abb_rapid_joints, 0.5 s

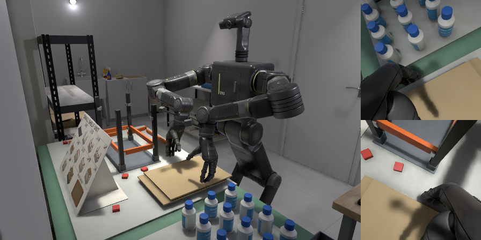R joints 77 18 -93 106 -116 92 8, 407 12 120, 25 52 -82, 1 -84 -54, 96, tips 16 -12 123, 21 104 125, 4 106 125, -13 107 122, -28 105 102. L joints 91 45 -112 120 -115 81 -4, 409 189 113, 25 -41 -88, -2 -91 42, 96, tips 15 12 123, 21 -104 125, 4 -106 125, -12 -107 122, -28 -103 103. Torso joints 388. Base. Camera 941 891 598, -52 -80 -30, -84 55 0
T_ROB_R: MoveAbsJ [76.9,17.5,-93.4,106.3,-116.0,91.6,7.8], vmax, fine, tool0;
T_ROB_R: g_MoveTo 96.0;
T_ROB_R: Set_thumb [15.6,-12.0,123.0];
T_ROB_R: Set_index [21.0,104.0,124.8];
T_ROB_R: Set_middle [3.9,106.4,125.4];
T_ROB_R: Set_ring [-12.6,106.7,121.7];
T_ROB_R: Set_little [-28.2,104.6,102.1];
T_ROB_L: MoveAbsJ [90.8,45.5,-111.7,119.6,-115.3,81.2,-4.3], vmax, fine, tool0;
T_ROB_L: g_MoveTo 96.0;
T_ROB_L: Set_thumb [15.0,12.1,122.8];
T_ROB_L: Set_index [20.8,-104.1,124.8];
T_ROB_L: Set_middle [3.8,-106.2,125.5];
T_ROB_L: Set_ring [-12.4,-107.1,121.7];
T_ROB_L: Set_little [-27.8,-103.0,103.0];
Set_torso [388.1];
Set_base [0.0,0.0,0.0];

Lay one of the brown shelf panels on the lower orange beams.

T_ROB_R: MoveAbsJ [73.6,17.2,-95.9,104.0,-120.0,88.0,7.5], vmax, fine, tool0;
T_ROB_R: Set_thumb [15.5,-11.6,123.5];
T_ROB_R: Set_index [21.2,105.7,124.2];
T_ROB_R: Set_middle [3.9,106.6,125.4];
T_ROB_R: Set_ring [-12.8,107.1,121.6];
T_ROB_R: Set_little [-28.5,104.5,102.0];
T_ROB_L: MoveAbsJ [86.7,44.1,-113.2,117.4,-119.5,78.7,-2.8], vmax, fine, tool0;
T_ROB_L: Set_thumb [15.3,12.7,122.4];
T_ROB_L: Set_index [20.9,-105.7,123.8];
T_ROB_L: Set_middle [3.6,-105.9,125.0];
T_ROB_L: Set_ring [-12.3,-106.4,121.6];
T_ROB_L: Set_little [-28.2,-103.9,102.5];
